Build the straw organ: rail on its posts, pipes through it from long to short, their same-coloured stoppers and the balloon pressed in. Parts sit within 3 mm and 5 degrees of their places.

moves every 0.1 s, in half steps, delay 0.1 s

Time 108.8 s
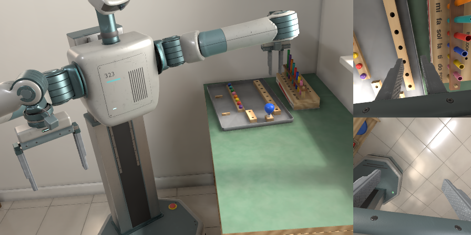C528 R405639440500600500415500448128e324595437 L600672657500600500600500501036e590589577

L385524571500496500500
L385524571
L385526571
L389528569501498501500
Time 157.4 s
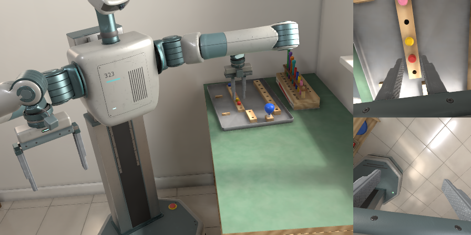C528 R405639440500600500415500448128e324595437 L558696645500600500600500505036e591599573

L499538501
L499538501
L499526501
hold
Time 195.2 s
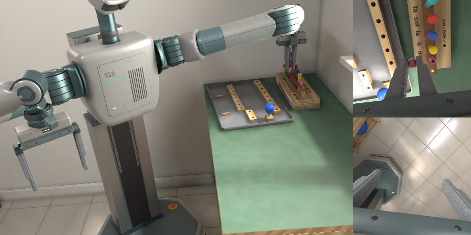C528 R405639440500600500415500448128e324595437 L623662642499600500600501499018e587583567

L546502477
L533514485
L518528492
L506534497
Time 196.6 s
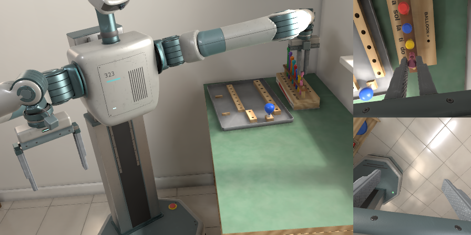C528 R405639440500600500415500448128e324595437 L632669637500600500600500498018e589587567

L497522500
L497520500
L497520500
L497518500
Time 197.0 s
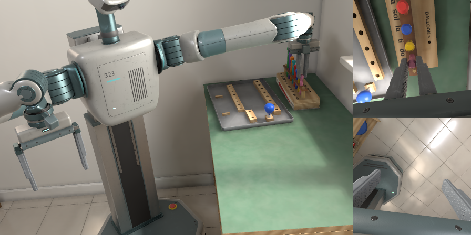C528 R405639440500600500415500448128e324595437 L632673637500600500600500498018e589589567

L499512501
hold
hold
hold
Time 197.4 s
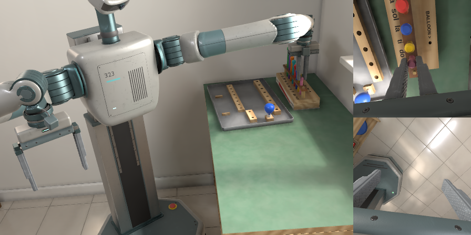C528 R405639440500600500415500448128e324595437 L632675637500600500600500498018e589590567

L499500501500502500510
L499496501
L497486500
L497476500
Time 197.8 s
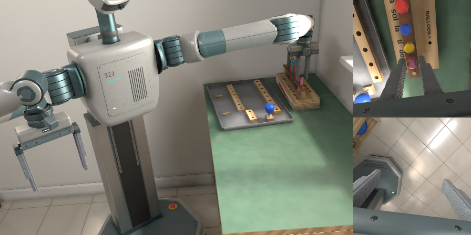C528 R406639440500600500415500448128e324595437 L632675638500600500600500498028e589590567

L497472500
L497472500
L499480501
L499488501
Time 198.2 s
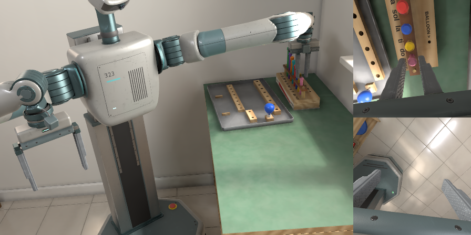C528 R405639440500600500415500448128e324595437 L632671637500600500600500497028e589588567

hold
L497498500500498500472
hold
hold
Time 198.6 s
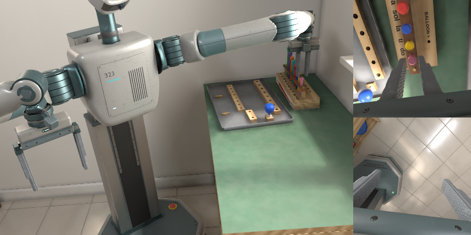C528 R405639440500600500415500448128e324595437 L632670638500600500600500498000e589588567

hold
L499498501
L499506501
L499516501
L499524501
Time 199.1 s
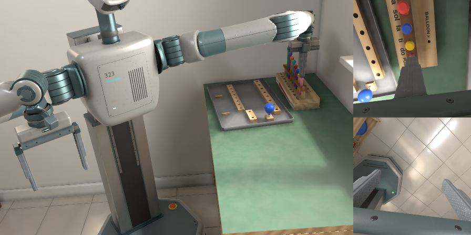C528 R405639440500600500415500448128e324595437 L632671637500600500600500498000e589588567

L499526501
hold
hold
L501524501
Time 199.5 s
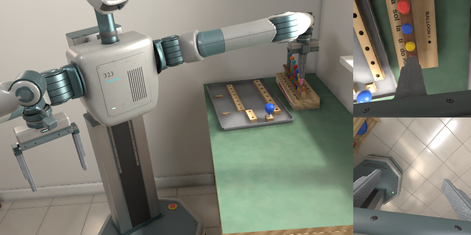C528 R405639439500600500415500448128e324595437 L632672637500600500600500498000e589589567

hold
hold
L500504503
L499488501499498501500
L490472493497486500500
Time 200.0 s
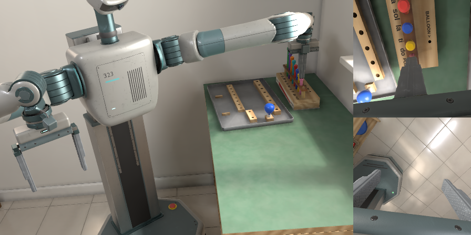C528 R405639440500600500415500448128e324595437 L632671637500600500600500498000e589589567

L475460485499472499500
L459460473497462497500
L449472466497456497540
L445486462497456497540
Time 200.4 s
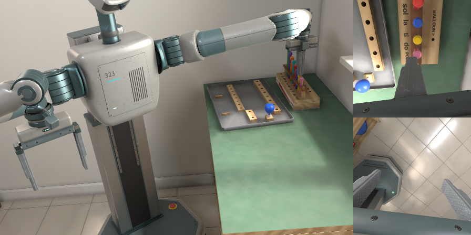C528 R405639440500600500415500448128e324595437 L627666633502600499598499518006e587585561

L445494462497454497540
L445498462496454499525
L444498464496454499500
L444500464496454499500e481506450
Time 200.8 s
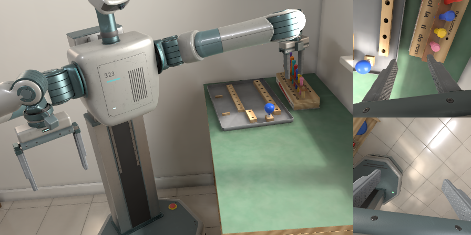C528 R405639440500600500415500448128e324595437 L618665627504600497590498544062e583583552

L444502464496456499500e480506448
L444504464497456500500e478506447
L445504462497456500500
L446506464497454500500
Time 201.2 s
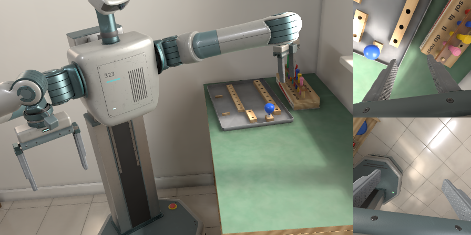C528 R405639440500600500415500448128e324595437 L609666620506600497575498566062e580583543

L446508464497454497500
L446510464497454497500
L444512464496454499500
L445514465496454499500
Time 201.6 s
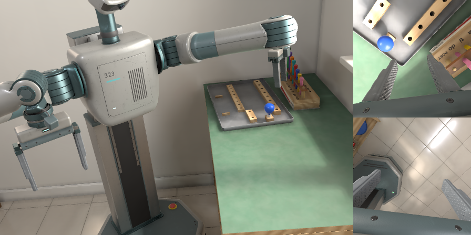C528 R405639440500600500415500448128e324595437 L600668614508600497554498584062e575584535

L446518467496456499500
L451524468497456497500
L454530471496456499500
L461540475496456499500
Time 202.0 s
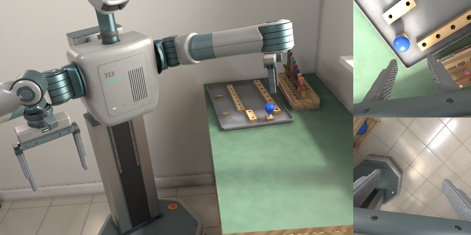C528 R405639440500600500415500448128e324595437 L591672608511599498529499596062e571585528

L471548481496458499500
L483550489499470499500
L491546497
L497532500500494500500
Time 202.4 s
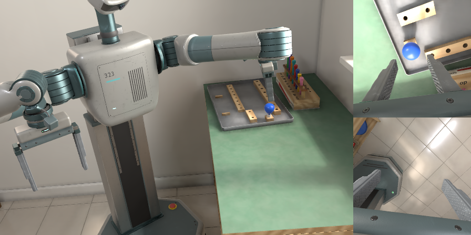C528 R405639440500600500415500448128e324595437 L587680605512599499510500599062e570591525

hold
L499504501
hold
hold
L499514501
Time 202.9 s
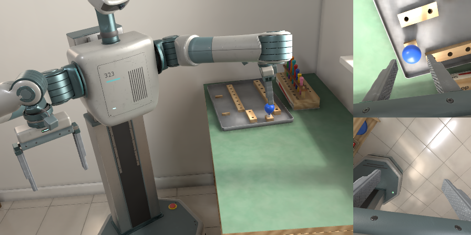C528 R405639440500600500415500448128e324595437 L587682605512599499509500600062e571592526

L499532501
L500552503
L500560503
L500558503
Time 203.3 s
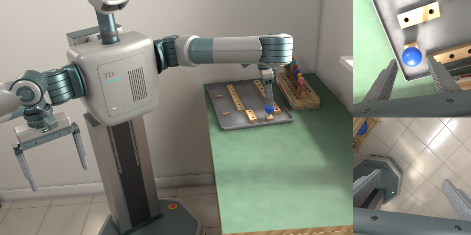C528 R405639440500600500415500448128e324595437 L587688605512599499509500600062e572597526

L499550501
L499532501
L499516501
L499504501
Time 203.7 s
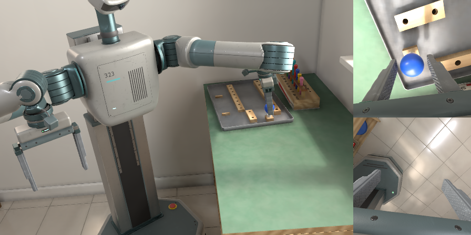C528 R405639440500600500415500448128e324595437 L587696605512599499509500600062e572602527

L499500501500500500460
L499500501500500500460
L499498501500500500460
L499500501500500500490
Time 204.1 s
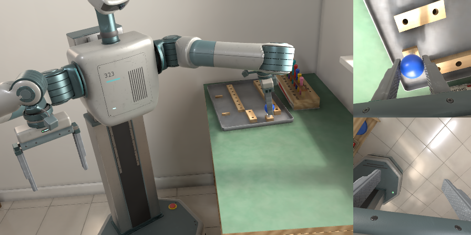C528 R405639440500600500415500448128e324595437 L587696605512599499509500600041e572602527

L499500501500500500490
L499500501500500500490
L499500501500500500490
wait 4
L499482501
L500462503
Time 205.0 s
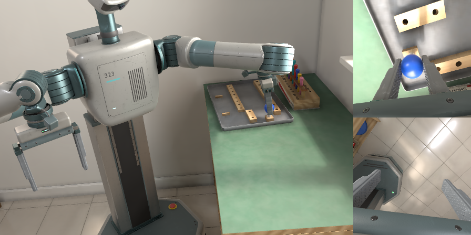C528 R405639440500600500415500448128e324595437 L587696605512599499509500600041e572602526

L506436505
L513418509499498499500
L532404521
L551400534500496500500
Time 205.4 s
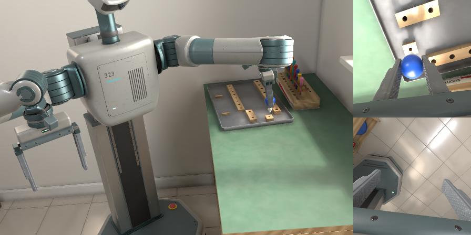C528 R405639440500600500415500448128e324595437 L589683606512599499509500600041e572593527

L571406547
L583414555
L591424560500498500500
L597432563499496499500
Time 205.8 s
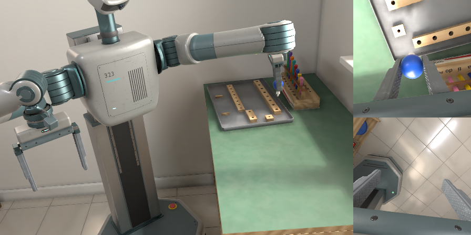C528 R405639440500600500415500448128e324595437 L602668615511599499507500600041e576585535

L600438566
L601440564500496497500
L603442566
L601448564501496499500
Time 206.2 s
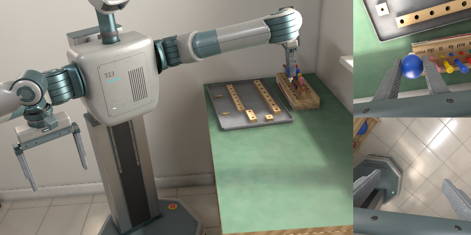C528 R405639440500600500415500448128e324595437 L620658626511599499505500600041e581581549

L599460564
L596478562
L585502555500498497500
L574526547
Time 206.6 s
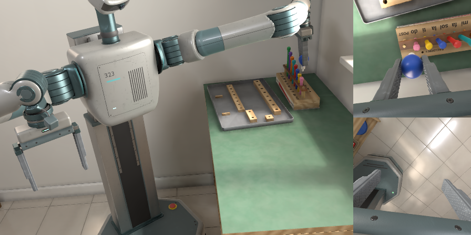C528 R405639440500600500415500448128e324595437 L636653636510599500504500600041e587582564

L558558538500498497500
L545582528500498497500
L528594517
L514592508500498497500
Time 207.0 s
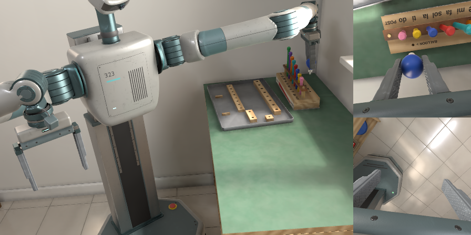C528 R406639440500600500415500448128e324595437 L645665641511599499503500600041e590590573

L504576504
L500556500
L499532501
hold
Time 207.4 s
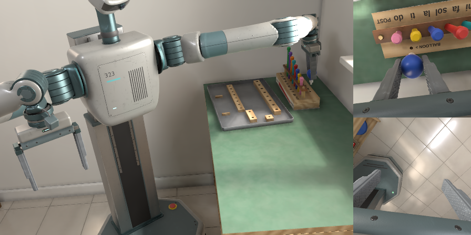C528 R406639440500600500415500448128e324595437 L646676642511599500502500600041e591595574

hold
hold
hold
L497510500
L497524500
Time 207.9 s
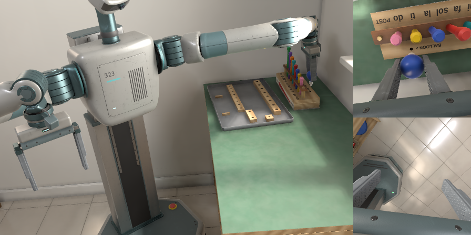C528 R405639440500600500415500448128e324595437 L646677642512599500502500600043e591596574

L497532500
L499532501
L497530500
L496528502
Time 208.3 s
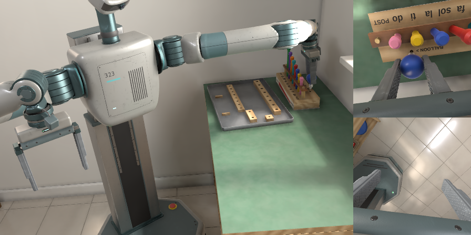C528 R406639440500600500415500448128e324595437 L646683642512599500502500600044e591598574

L496526502
L497526500
L499524501
L499524501
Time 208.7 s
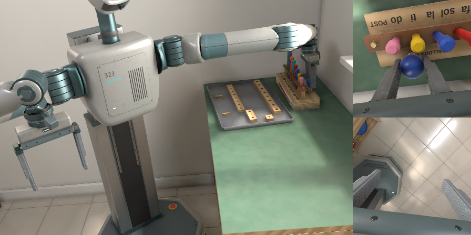C528 R405639440500600500415500448128e324595437 L646688642512599500502500600044e591601575

L499520501
hold
hold
hold
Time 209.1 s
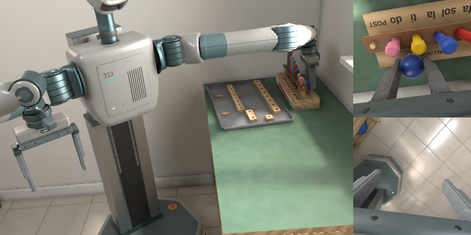C528 R405639439500600500415500448128e324595437 L646688642512599500502500600044e591601575

L499512501
L499506501
L499498501
L499492501
hold
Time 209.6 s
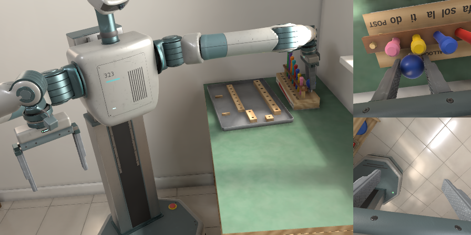C528 R405639440500600500415500448128e324595437 L646688642512599500502500600044e591601575

hold
hold
L499494501499498499518
hold
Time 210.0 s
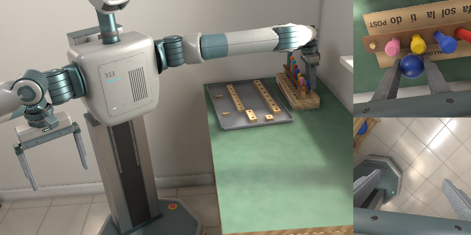C528 R406639440500600500415500448128e324595437 L646688642511599500502500600046e591601575

L499482501
L499466501500500500500
L497440500
L496418499
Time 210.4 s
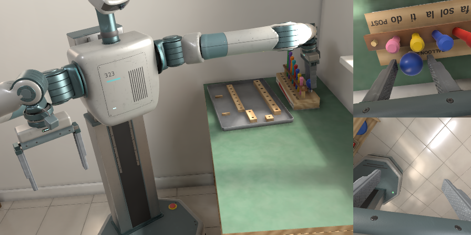C528 R406639440500600500415500448128e324595437 L646683642512599500501500600062e591598574

L483402501
L466394501
L441398502
L421404503
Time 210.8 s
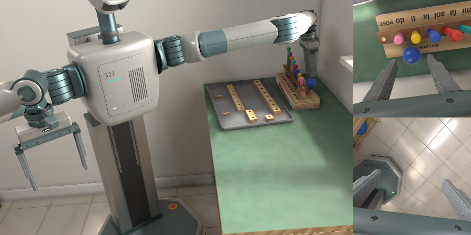C528 R406639440500600500415500448128e324595437 L642666642512599500501500600062e589589571

L408418502
L407430503
L414444502
L427454503
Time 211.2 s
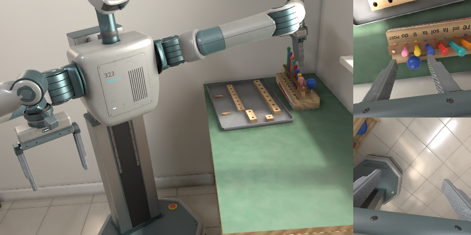C528 R405639440500600500415500448128e324595437 L627653642513599500501500600062e586580565

L445466501
L460476501
L476486502
hold
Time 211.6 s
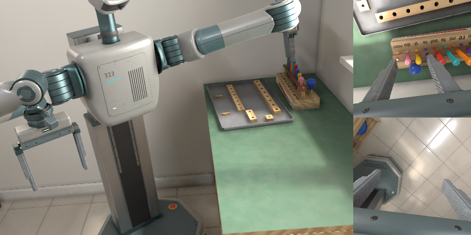C528 R405639440500600500415500448128e324595437 L619649642512599500501500600062e585577563

hold
hold
hold
hold
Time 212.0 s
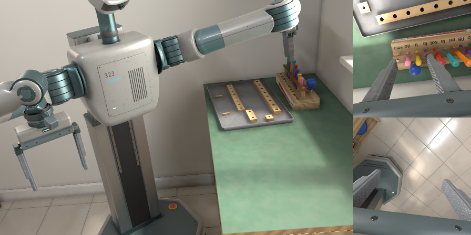C528 R405639440500600500415500448128e324595437 L619649642512599500501500600062e585577563

hold
hold
hold
hold
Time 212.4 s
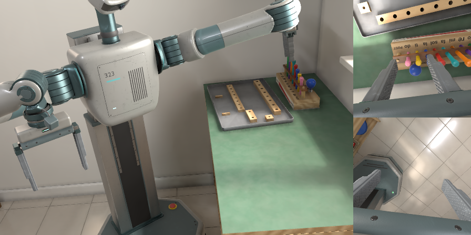C528 R405639440500600500415500448128e324595437 L619649642512599500501500600062e585577563

done
